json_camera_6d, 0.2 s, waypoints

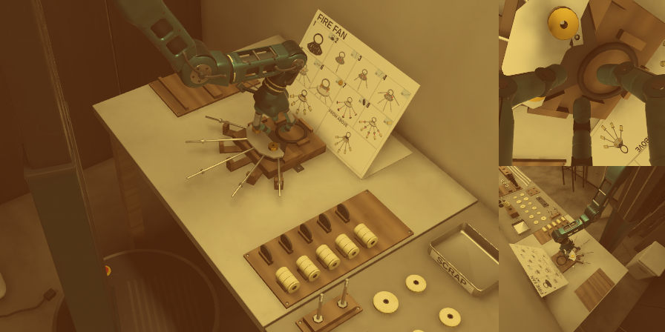R 71 -114 1836, 12 53 84, 85 -50 19, 33, tips 0 -25 152, 21 12 153, -21 12 153. Base. Camera 1324, 1 -70 -71
{"arm": {"position": [0.071, -0.114, 1.836], "rotation": [-0.517, -0.689, 0.507, 0.847, -0.496, 0.189], "gripper": 0.033, "thumb": [0.000, -0.025, 0.152], "index": [0.021, 0.012, 0.153], "middle": [-0.021, 0.012, 0.153]}, "base": [0.000, 0.000, 0.000]}

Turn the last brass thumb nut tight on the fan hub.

{"arm": {"position": [0.066, -0.128, 1.845], "rotation": [-0.832, -0.435, 0.345, 0.541, -0.774, 0.328], "gripper": 0.034, "thumb": [0.000, -0.025, 0.152], "index": [0.022, 0.013, 0.152], "middle": [-0.022, 0.013, 0.153]}, "base": [0.000, 0.000, 0.000]}
